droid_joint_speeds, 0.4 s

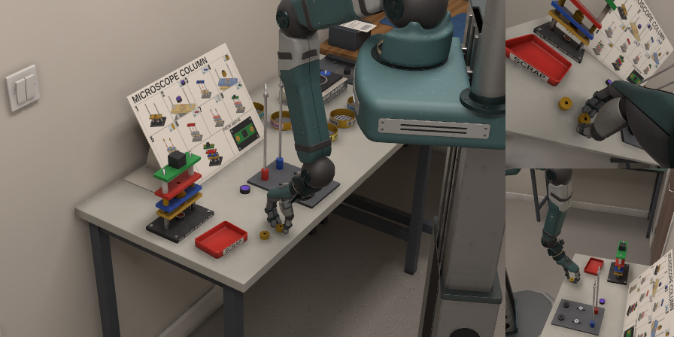R joints 47 106 93 -56 0, 310 -243 20, 0 0 -100, 69 -73 0, 22, tips 15 27 125, 24 64 126, 6 64 125. Torso joints 980. Base. Camera 172 1423 1220, 10 -84 -53, -99 -12 0

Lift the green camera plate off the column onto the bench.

[-0.14, -0.44, 0.42, 0.02, 0.01, 0.54, 0.000, -0.020, 0.000, 0.000, 0.024, 0.000, 0.000, 0.027, 0.000, 0.000, 0.000, 0.000, 0.000]
